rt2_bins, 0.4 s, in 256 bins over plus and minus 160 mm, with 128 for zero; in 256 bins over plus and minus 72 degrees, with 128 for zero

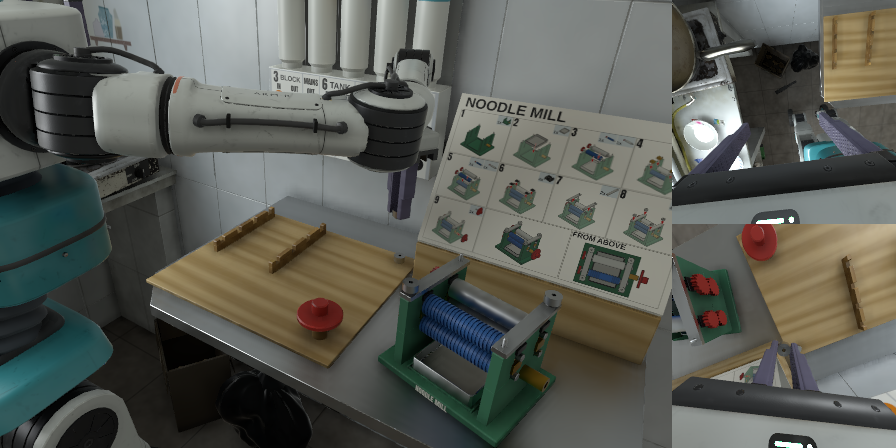R 525 -409 174, 0 1 -100, 55 83 1, 22. L 331 230 406, 0 0 -100, 0 -100 0, 128. Base. Camera -250 -695 578, 77 42 -47, 49 -87 2

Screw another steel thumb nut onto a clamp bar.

0 87 55 166 127 128 136 255 128 128 128 128 128 128 0 128 128 128
